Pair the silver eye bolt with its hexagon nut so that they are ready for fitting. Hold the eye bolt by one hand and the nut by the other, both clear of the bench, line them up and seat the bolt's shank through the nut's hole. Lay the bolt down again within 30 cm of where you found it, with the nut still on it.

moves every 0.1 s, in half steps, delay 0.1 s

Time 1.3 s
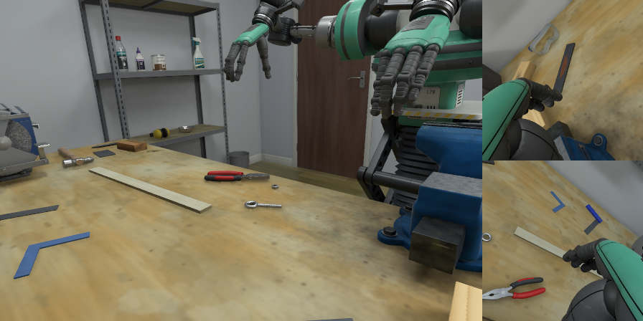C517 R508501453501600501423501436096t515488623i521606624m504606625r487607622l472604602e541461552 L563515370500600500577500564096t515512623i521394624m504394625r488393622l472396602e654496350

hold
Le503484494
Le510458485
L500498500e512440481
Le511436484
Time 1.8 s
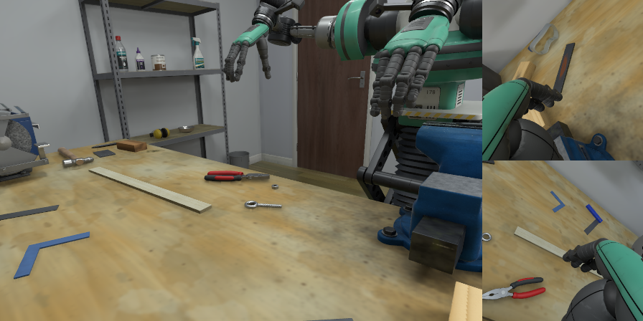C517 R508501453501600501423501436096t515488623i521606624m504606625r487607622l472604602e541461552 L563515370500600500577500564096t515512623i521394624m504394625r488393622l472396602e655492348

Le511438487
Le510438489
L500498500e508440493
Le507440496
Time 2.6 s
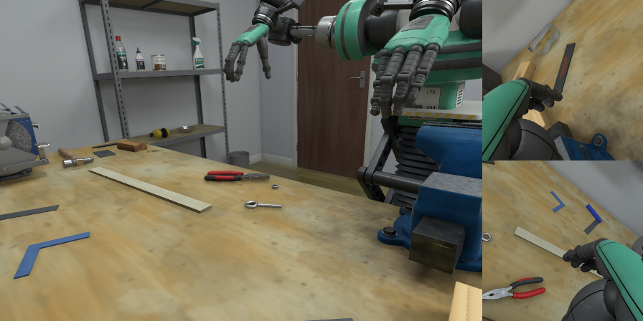C517 R508501453501600501423501436096t515488623i521606624m504606625r487607622l472604602e541461552 L563515370500600500577500564096t515512623i521394624m504394625r488393622l472396602e658466345

Le500454507
R501500502
hold
hold
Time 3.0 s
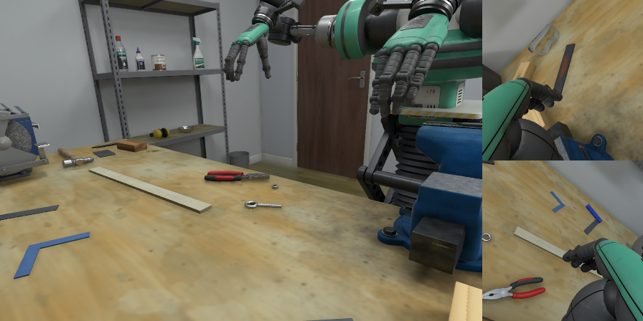C517 R508501453501600500423501436096t515488623i521606624m504606625r487607622l472604602e541461552 L563514370500600500577500564096t515512623i521394624m504394625r488393622l472396602e658457346

hold
hold
Ri499500500m500496500
Ri497500500m500476497r500484501l500495502
Ri496500500m501449480r500456492l502471507
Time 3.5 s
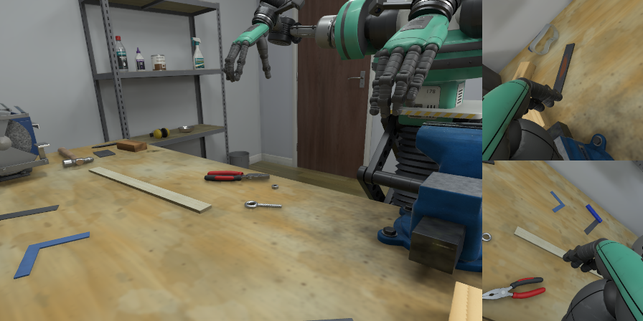C517 R508501453501600500423501436096t515488623i521606624m504604625r487606622l472604602e541461552 L563515370500600500577500564096t515512623i521394624m504394625r488393622l472396602e658458346

Ri495500500m502445456r502438465l506442491
Rm502466457r503453448l507442463
Rm501488474r502479458l505467455
Rm501497492
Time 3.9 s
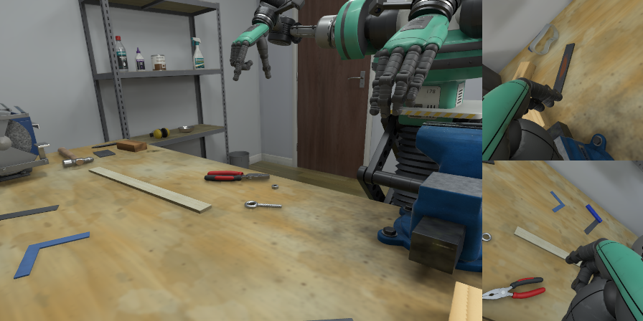C517 R508501453501600501423501436072t515488623i515605624m506545582r490540580l479540582e541461552 L563515370500600500577500564096t515512623i521394624m504394625r487393622l472396602e658458346

Rm500499495l500500489
Rr500500498l501500498
Rr500500498l501500498
Rm500500499r500500498 Lm500503500
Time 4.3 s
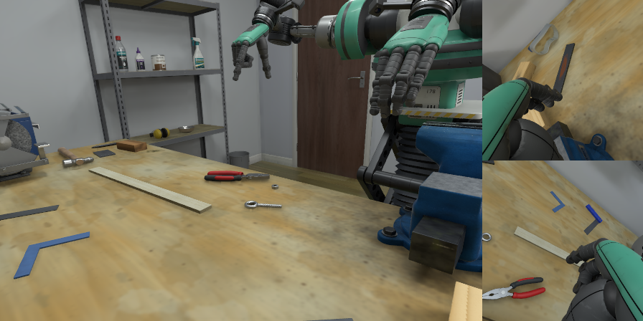C517 R508501453501600501423501436072t515488623i515605624m506544575r490540569l479538563e541461552 L563515370500600500577500564096t515512623i521394624m504394625r488393622l472396602e658458346

Rr500500498l500500498 Li498500500m500520498r500513502l500503502
Rr500500498l500500498 Li496500500m500547483r500540494l502524507
Li495500500m502556459r502561468l506556494
Lm502539454r503551450l507561465
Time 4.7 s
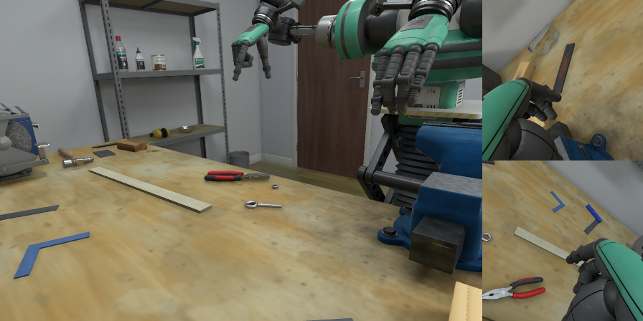C517 R508501453501600501423501436072t515488623i515605624m506544575r490540567l479539560e541461552 L563515370500600500577500564085t515512623i518395624m504430616r487422620l473411608e658458346

Li498500500m502515467r502525457l504537452
Lr501505478l502510467
Ll500499486
Lr500500495l500499496
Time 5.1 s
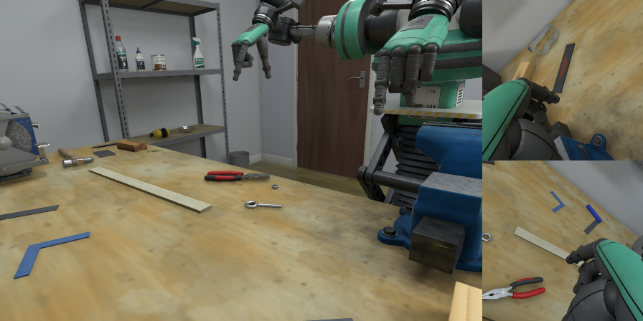C517 R508501453501600501423501436072t515488623i515605624m506544575r490540566l479539560e541461552 L563515370500600500577500564072t515512623i516395624m506456575r490461571l479462563e658458346

Rt500501500i500496501 Lt500499500i500501500r500499495l500499497
Rt500506502i500488502 L497500502t500494502i500506502
R501502502t500512501i500483497 L493500509t500488501i500511501
R502506503t500514501i500486495 L485500518t500486500i500515498
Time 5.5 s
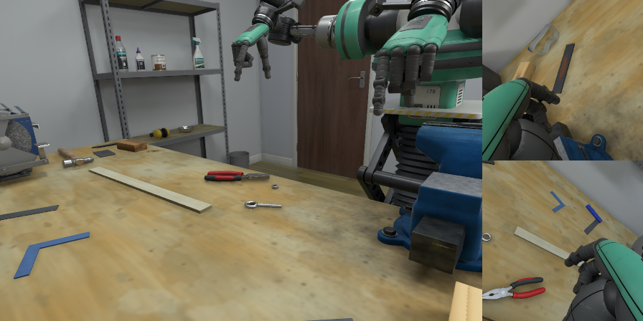C517 R508501453501600501423501436064t515491624i515597625m506544575r490540566l479539560e541461552 L562515370500600500577500564067t515509624i516398625m506456574r490460566l478461560e658458346

R501510506t500511498i500489488 L477502528500502500500t500489498i500512496
R501514509t500509493i501489485 L466504541500506500500t500491493i500510489e454494509
R502516511t500511486i501489489 L458506550501508502500t500489486i500511484e442494511
R504522511t500510484i501490494 L450514560501512502500t501490485i501511487e434496518
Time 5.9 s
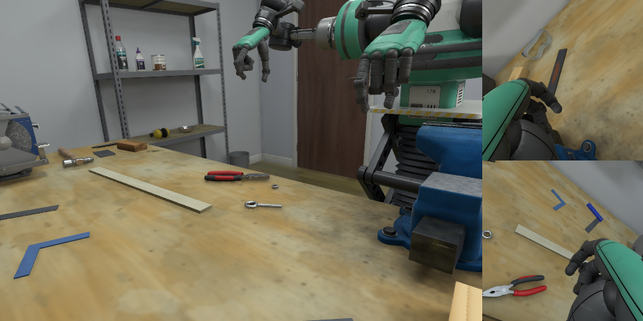C517 R509503454501600500423501436039t516507621i516578610m506544575r490540566l479539560e541466553 L557515377501600500579499562041t516493620i516417618m506456574r490460566l478461560e651457347

R505526513500498500500t501511488i501491499 L445522568500516500500t501491489i501510494e429506521
R505530513500496500500t501511495i501495500 L441528570500522500500t501489495i501505499e427508527
R504534511500496500500t501510498i500495500 L443534569500526500500t499496498i500502499m500500499
R505538509500494500500t500502499i500498499 L445540565499530503500t499500499i500501499m500500499
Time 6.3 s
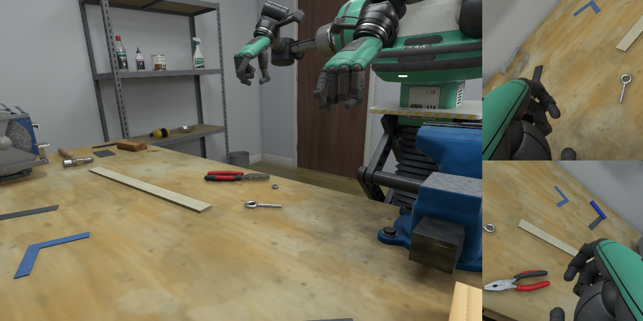C517 R510509456501600500425500434020t517521607i517569608m506544575r490540566l479539560e542480554 L545520391501600500586499551022t517479607i517428608m506456574r490460566l478461560e636457352

R508542505502492499500t500496500i500499500 L449550563501530502500t500499500i500503500m500501500
R504538500501490502500t500499500i500499500 L451554559501530502500t501497500m500500501
R501536495501490502500t500503500 L454558555500532500500e454530527
R500532493500490500500 L456564552498532501500t500498499i500502499e458532527
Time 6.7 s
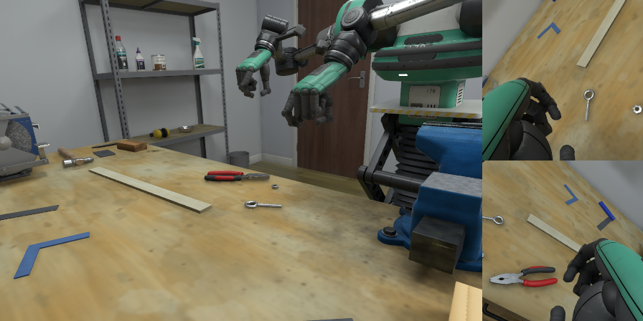C517 R511517457500600501429500430018t517522606i517567608m506543574r490540566l479539560e546489555 L534531405501600500595499531019t517478607i517430608m506457574r490460566l478461560e624463358

R502528492500490500500t501505500 L459566548499528503500t500494498i501507497m500500497r500500498l500500498e458536532
R501522490500492500500t501504499i501495498m500500499r500501499l500501499 L464566542501524502500t500499500i500499500m500500499r500501500l501500500e466538529
R501518490500492500500t500499500i500499500 L472566535501520502500i500498501r500500501e469538530
R502516492500494500500t500500499i500499500 L477564528501514502500m500500502r500500501l500500501
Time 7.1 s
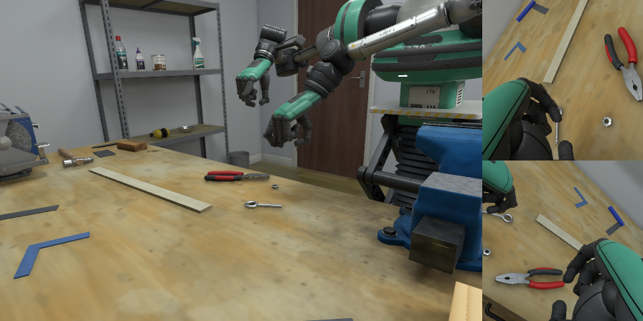C517 R511523455500600501434501425011t517528606i518564607m506543574r490540566l479539559e546490555 L526545415501600500599499511015t517474606i517433607m506457573r490460565l479461559e615470364

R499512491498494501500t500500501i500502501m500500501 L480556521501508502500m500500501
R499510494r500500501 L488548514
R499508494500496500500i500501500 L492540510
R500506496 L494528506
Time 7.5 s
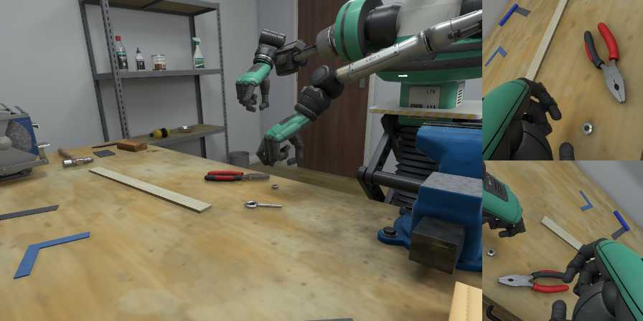C517 R511526454500600500437500423012t517527607i518566608m506543574r490540566l479540559e546489555 L522556419501600500600499506017t517476606i517431608m506457574r490460566l478461559e610478370

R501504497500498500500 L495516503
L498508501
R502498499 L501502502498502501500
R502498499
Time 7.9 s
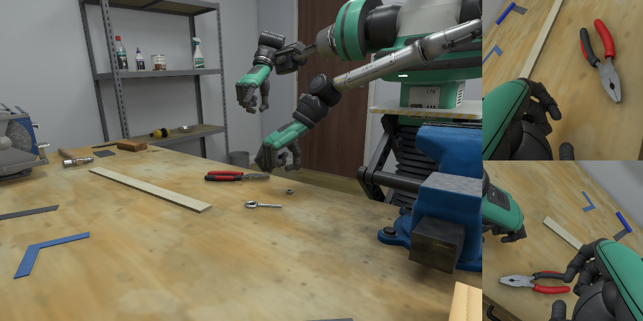C517 R511527453500600501438501422012t517527607i518566607m506543575r490540566l479540559e545488555 L521560420500600500600500506017t517476606i517431608m506457574r490460566l478461559e609481371

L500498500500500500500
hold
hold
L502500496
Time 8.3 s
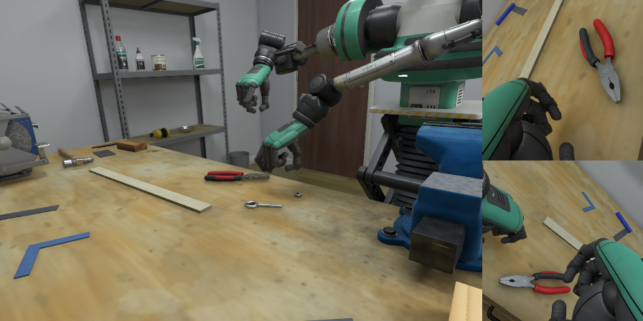C517 R511527453500600501438501422012t517527607i518566607m506543575r490540566l479540559e545488554 L521560420500600500600500506017t517476606i517431608m506457574r490460566l478461560e609481371

L508500490500498500500
L517500481500494500500
L523498472500492500500e517490478
L530498464500490500500e523490472
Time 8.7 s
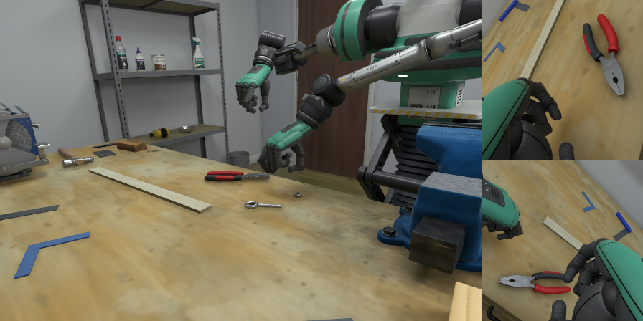C517 R511527453500600501438501422012t517527607i518566607m506543575r490540566l479540559e545488554 L523560417500600500600500508017t517476606i517431608m506457574r490460566l478461560e610481370

L535500461500488500500e530492468
L533500462500488500500
L527498468500490500500
L519500477500494500500
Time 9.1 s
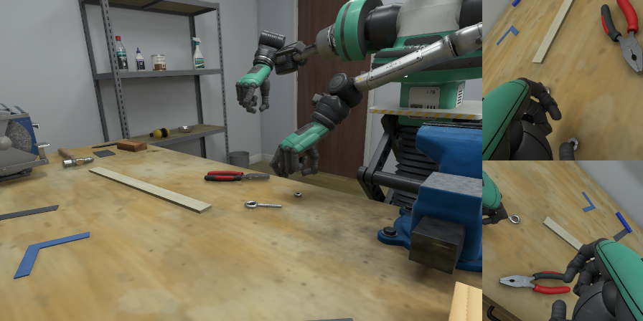C517 R511527453500600501438501422012t517527607i518566607m506543575r490540566l479540559e545488554 L530560409500600500599500517017t517476606i517431608m506457574r490460566l478461559e616479364

L511500487500496500500
L506500494
hold
hold
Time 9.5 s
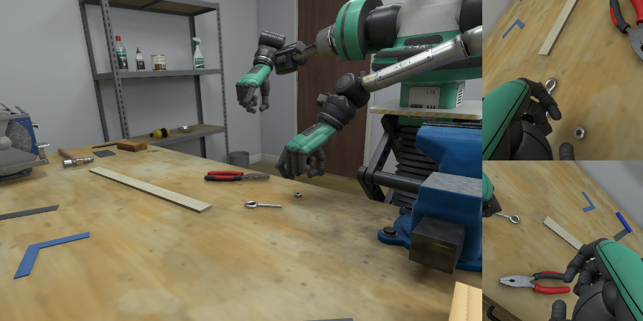C517 R511527453500600501438501422012t517527607i518566607m506543575r490540566l479540559e545488554 L532560407500600500598500519017t517476606i517431608m506457574r490460566l478461560e619479361

hold
Le490478506
Le479452512
Le477438516
Le476440521
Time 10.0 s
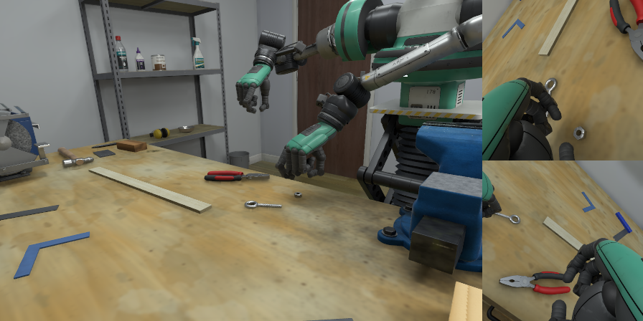C517 R511527453500600501438501422012t517527607i518566607m506543575r490540566l479540559e545488554 L532560406500600500598500519017t517476606i517431608m506457574r490460566l478461559e617475362

Le473438530
Le476448530
hold
hold
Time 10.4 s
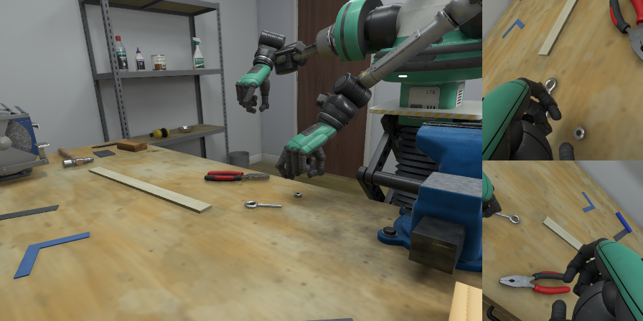C517 R511527453500600501438501422012t517527607i518566607m506543575r490540566l479540559e545488554 L532560406500600500598500519017t517476606i517431608m506457574r490460566l478461559e612462368

hold
hold
L498506501500502500500
L498514504500504500500e501524495
L498524504500508500500e504538491
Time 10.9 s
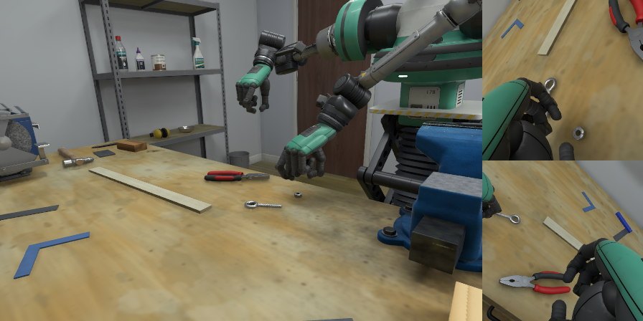C517 R511527453500600501438501422012t517527607i518566607m506543575r490540566l479540559e545488554 L532561406500600500598500518017t517476606i517431608m506457574r490460566l478461559e612462368

L497532499500510500500e507548489
L497534499e508552490
L500532500e508550493
L500526500e508542493
